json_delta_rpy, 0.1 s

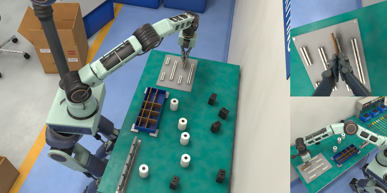R 504 452 868, 0 1 -100, 99 -17 0, 2. Base. Camera 405 -733 2000, -7 61 -79, 99 11 0

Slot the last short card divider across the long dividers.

{"arm": {"position": {"x": -6.8, "y": -9.5, "z": 7.3}, "rotation": {"roll": 0.0, "pitch": -0.1, "yaw": -2.8}, "grip": 0.00}}
